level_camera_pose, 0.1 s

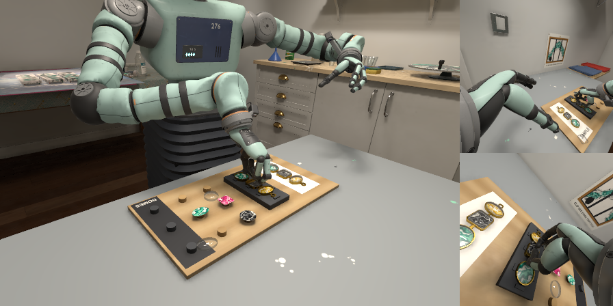R 61 288 507, 0 100 0, 54 0 -84, 0, tips 15 32 87, 15 51 89, 5 37 53. L 278 111 705, -67 60 -43, -46 13 88, 81, tips 13 10 103, 18 -89 104, 3 -89 105. Camera 316, 1 40 91, 100 -4 0
R515572377500600500554500416000t500500500i500500500m500500500 L569528426433560457454513588081t500500500i500500500m500500500

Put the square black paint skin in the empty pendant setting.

R515573377500600500554500416000t500500501i500498500m500500502 L569528426433561457454513588081
